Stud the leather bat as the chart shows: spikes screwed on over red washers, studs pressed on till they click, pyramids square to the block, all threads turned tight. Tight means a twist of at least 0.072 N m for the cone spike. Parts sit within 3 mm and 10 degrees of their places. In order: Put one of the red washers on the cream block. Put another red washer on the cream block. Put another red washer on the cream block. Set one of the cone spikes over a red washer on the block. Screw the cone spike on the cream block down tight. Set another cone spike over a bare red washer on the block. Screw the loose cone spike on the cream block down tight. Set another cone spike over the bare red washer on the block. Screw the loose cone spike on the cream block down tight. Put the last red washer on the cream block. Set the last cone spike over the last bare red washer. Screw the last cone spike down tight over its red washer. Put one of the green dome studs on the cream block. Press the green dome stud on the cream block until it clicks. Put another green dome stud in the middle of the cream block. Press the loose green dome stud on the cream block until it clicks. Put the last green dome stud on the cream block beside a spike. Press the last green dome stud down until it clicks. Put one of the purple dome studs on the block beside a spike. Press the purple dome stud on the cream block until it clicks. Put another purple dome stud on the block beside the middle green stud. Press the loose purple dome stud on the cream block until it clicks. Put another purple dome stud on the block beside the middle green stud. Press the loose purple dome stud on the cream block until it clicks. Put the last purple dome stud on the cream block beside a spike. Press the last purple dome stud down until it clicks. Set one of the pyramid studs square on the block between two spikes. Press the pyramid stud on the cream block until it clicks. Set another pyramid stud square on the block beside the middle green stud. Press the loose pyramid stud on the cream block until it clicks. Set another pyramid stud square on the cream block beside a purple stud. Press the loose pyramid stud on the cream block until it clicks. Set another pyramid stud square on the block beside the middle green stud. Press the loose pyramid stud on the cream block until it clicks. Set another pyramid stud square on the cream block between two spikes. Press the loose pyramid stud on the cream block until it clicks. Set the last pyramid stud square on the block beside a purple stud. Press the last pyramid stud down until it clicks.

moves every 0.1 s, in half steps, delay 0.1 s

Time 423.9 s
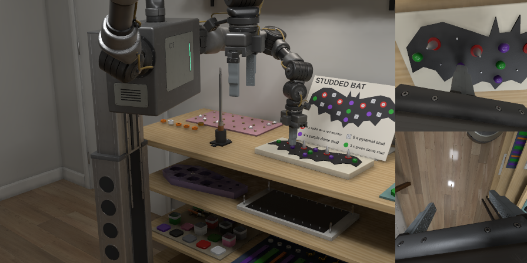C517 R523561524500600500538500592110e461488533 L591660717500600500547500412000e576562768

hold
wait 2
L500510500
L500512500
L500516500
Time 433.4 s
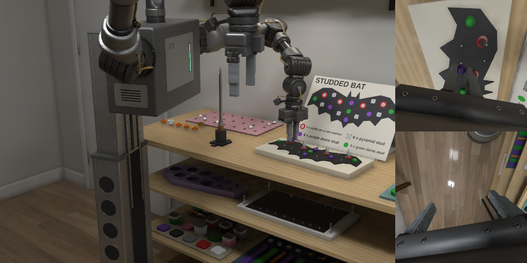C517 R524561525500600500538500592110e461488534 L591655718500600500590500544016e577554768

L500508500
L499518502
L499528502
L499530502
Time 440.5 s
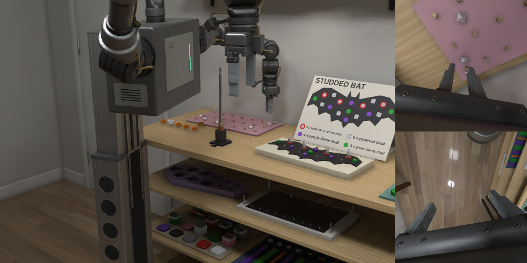C517 R523561525500600500538500592110e461488534 L582654817500600500485500599026e529558808

L501518503
L501506498
hold
L498500499
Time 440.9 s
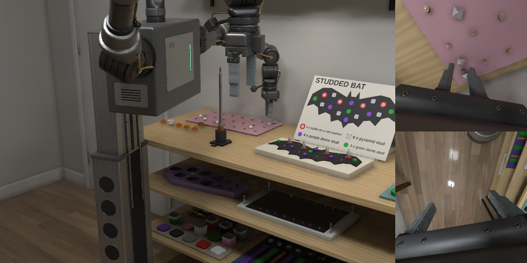C517 R524561525500600500538500592110e461488534 L582658818500600499484501599029e530558808

hold
hold
hold
L500506500
L502516501
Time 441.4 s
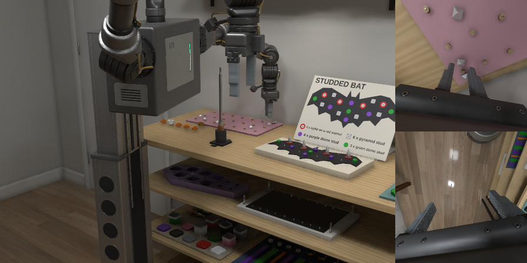C517 R524561525500600500538500592110e461488534 L582658818500600499484501599029e530558808

L502526501502498501500
L503532499
L501532498
L500526500
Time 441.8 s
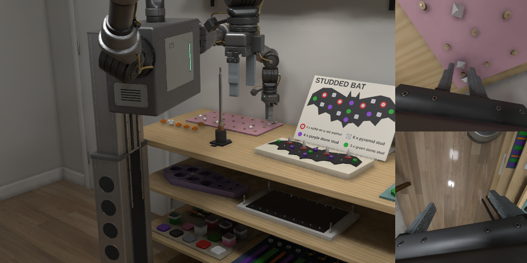C517 R524561525500600500538500592110e461488534 L582665818499600500484500599029e534559806

L500520500
L500514500
hold
hold
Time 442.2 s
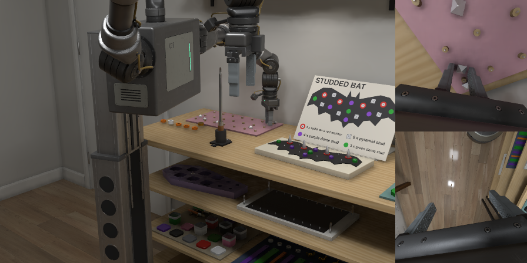C517 R524561525500600500538500592110e461488534 L582668818499600500484500599029e536559805

hold
L500500500500500500471
hold
hold
hold
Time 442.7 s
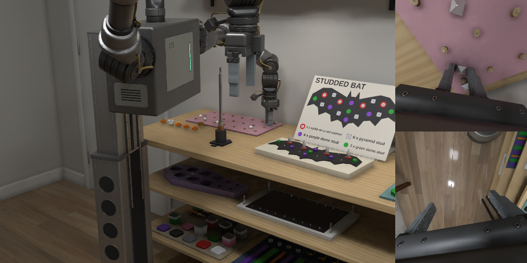C517 R524561525500600500538500592110e461488534 L582668818499600500484500599017e536559805

hold
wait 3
L501484498
L501466498
L498442499
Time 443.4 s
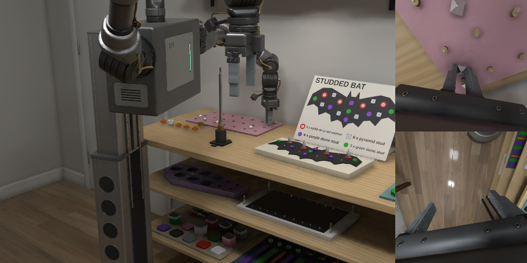C517 R524561525500600500538500592110e461488534 L582665818500600500483500599017e534559806

L497426492498502499500
L494424465500506500500
L494436433500512500500
L495462408499518502500
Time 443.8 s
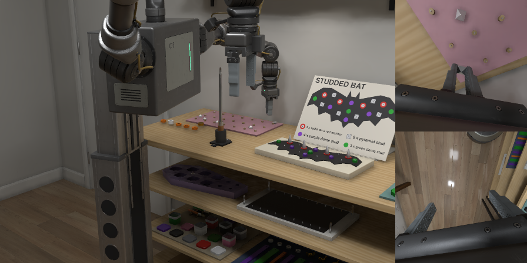C517 R523561525500600500538500592110e461488534 L581650811501600500488500599017e525557809

L495488393499522502500
L495500386499524502500
L497500387499522502500
L506500386497524501500
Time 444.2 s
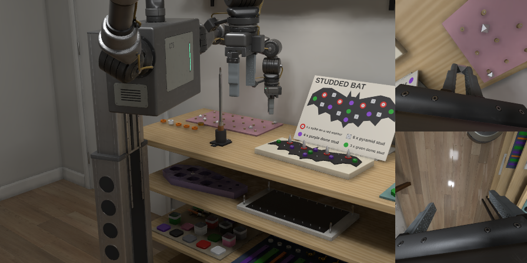C517 R524561525500600500538500592110e461488534 L581648788500600501504499600017e529557808

L516500388498524499500
L528500391500524500500
L536502392499524502500
L544502395499522502500
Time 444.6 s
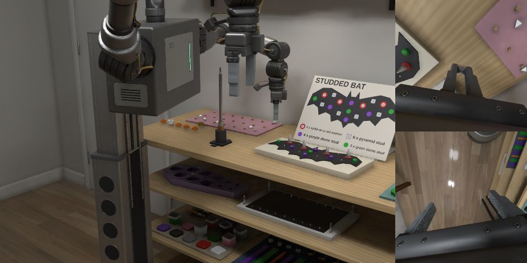C517 R523561525500600500538500592110e461488534 L585648768500600501520499598017e544556801

L549500397498522499500
L554498401498524499500e584496434
L554498405500524500500e581494426
L561498406500522500500e579496419
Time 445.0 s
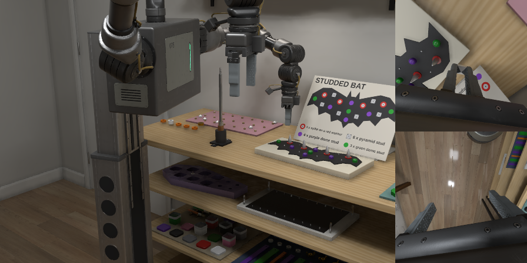C517 R524561525500600500538500592110e461488534 L596648746500600500536500593017e562556786

L564500409500522500500e574498415
L568500409500522500500
L567500410499522497500
L567500410499522497500
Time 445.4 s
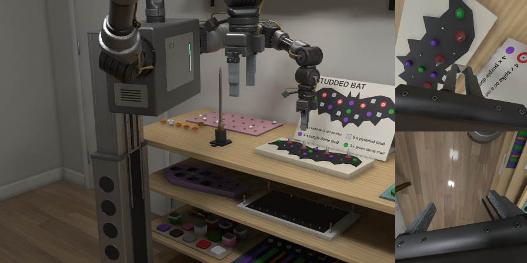C517 R524561524500600500538500592110e461488534 L611648724499600500552500585017e577556768

L567500412501522498500
L567498410500522500500
L565502412500522500500
L556514423501518498500e525504398
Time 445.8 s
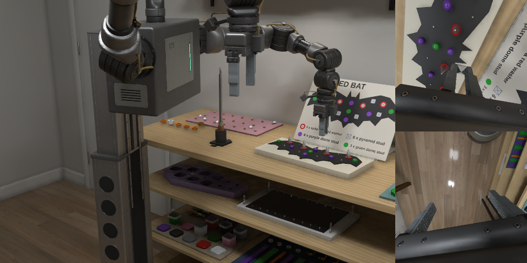C517 R524561525500600500538500592110e461488534 L624648707499600500564501577017e586557745

L545528440501514498500
L528532466499510497500
L511530487
L502518501
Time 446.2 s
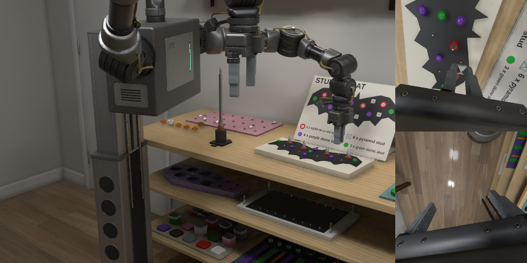C517 R524561524500600500538500592110e461488533 L632655696500600500571500570017e589560732

hold
hold
hold
L501510498
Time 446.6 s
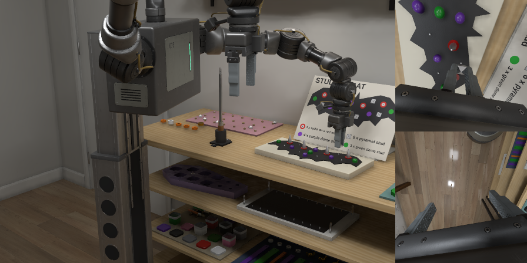C517 R524561524500600500538500592110e461488533 L632655697500600500571500570017e589561732

L500520500
L499528502
L502528501
L500524500
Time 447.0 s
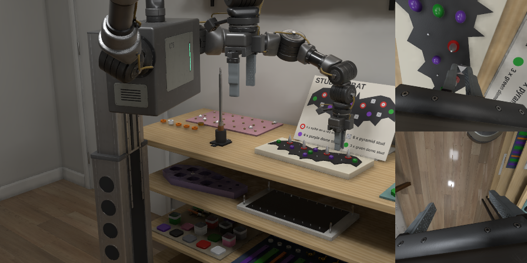C517 R524561525500600500538500592110e461488533 L632660696500600500571500570017e588564730

L500516500
L500510500
L500508500
L500506500
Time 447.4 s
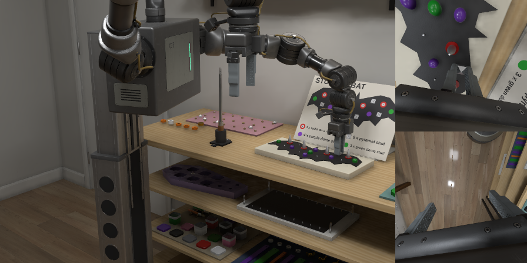C517 R523561524500600500538500592110e461488533 L632663697500600500571500570017e588566729

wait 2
L500504500
L500502500500500500510
L500502500500500500507
hold
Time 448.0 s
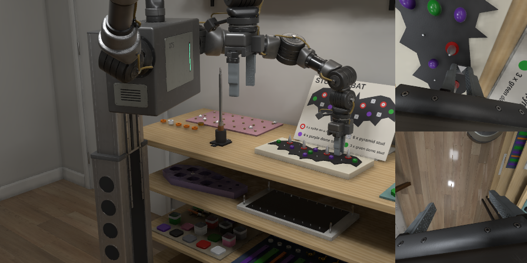C517 R524561524500600500538500592110e461488533 L632663696500600500571500570026e588566729

hold
L498496499
L498488499
L500480500
